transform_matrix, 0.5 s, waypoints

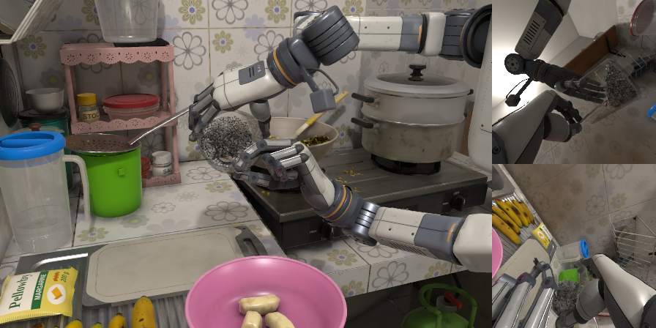R 517 -152 258, 4 -53 -84, 98 -14 13, 96, tips 15 -10 123, 21 104 125, 5 97 126, -13 96 122, -28 97 106. L 516 -82 225, 100 -8 -2, -1 13 -99, 0, tips 15 -40 125, 24 -54 125, 6 -53 125, -10 -43 56, -22 -41 51. Camera 686 485 455, -28 -89 -35, -96 30 0
right matrix: 0.192 0.981 0.037 0.517 0.833 -0.143 -0.535 -0.152 -0.519 0.134 -0.844 0.258; gripper: 0.096; thumb: 0.015 -0.010 0.123; index: 0.021 0.104 0.125; middle: 0.005 0.097 0.126; ring: -0.013 0.096 0.122; little: -0.028 0.097 0.106
left matrix: -0.079 -0.006 0.997 0.516 -0.989 0.128 -0.077 -0.082 -0.127 -0.992 -0.016 0.225; gripper: 0.000; thumb: 0.015 -0.040 0.125; index: 0.024 -0.054 0.125; middle: 0.006 -0.053 0.125; ring: -0.010 -0.043 0.056; little: -0.022 -0.041 0.051

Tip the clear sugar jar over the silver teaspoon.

right matrix: 0.192 0.981 0.037 0.517 0.831 -0.143 -0.538 -0.152 -0.522 0.134 -0.842 0.259; gripper: 0.081; thumb: 0.015 0.033 0.124; index: 0.022 0.087 0.129; middle: 0.004 0.079 0.126; ring: -0.013 0.097 0.122; little: -0.027 0.098 0.106
left matrix: -0.079 -0.031 0.996 0.514 -0.995 -0.060 -0.081 -0.091 0.062 -0.998 -0.026 0.224; thumb: 0.016 -0.050 0.122; index: 0.023 -0.050 0.124; middle: 0.005 -0.046 0.121; ring: -0.011 -0.043 0.056; little: -0.021 -0.041 0.051
